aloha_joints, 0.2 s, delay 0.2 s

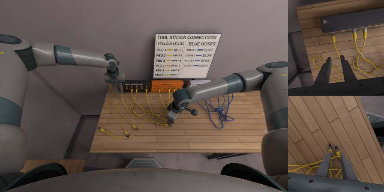R joints 84 40 -116 132 65 -72 -135, 408 -176 69, 0 0 -100, -79 62 0, 30. L joints 96 32 -118 96 92 -65 62, 624 188 119, 0 0 -100, 0 -100 0, 30. Torso joints 833. Base. Head 0 52. Camera 131 0 701, 61 0 -79, 0 -100 0
[1.670, 0.563, -2.054, 1.676, 1.613, -1.134, 1.084, 0.24, 1.463, 0.702, -2.019, 2.308, 1.141, -1.255, -2.355, 0.23, 0.833, 0.000, 0.000, 0.000, -0.001, 0.908]

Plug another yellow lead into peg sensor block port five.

[1.671, 0.564, -2.054, 1.677, 1.612, -1.134, 1.085, 0.24, 1.413, 0.678, -2.083, 2.145, 1.101, -1.149, -2.634, 0.23, 0.833, 0.000, 0.000, 0.000, -0.002, 0.908]
